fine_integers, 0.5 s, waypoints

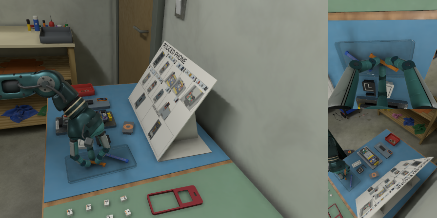R 407 -201 23, 7 -8 -99, -65 75 -11, 15, tips 0 -15 152, 14 8 152, -14 8 152. Base. Camera 192 -693 498, 61 62 -49, 75 -66 9
40660,-20073,2316,-10874,29053,-1559,1492,0,-1539,15243,1381,797,15241,-1380,797,15192,0,0,0

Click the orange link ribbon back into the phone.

40674,-20048,2284,-10873,29055,-1546,0,0,-583,15247,674,378,15263,-626,350,15286,25,0,0
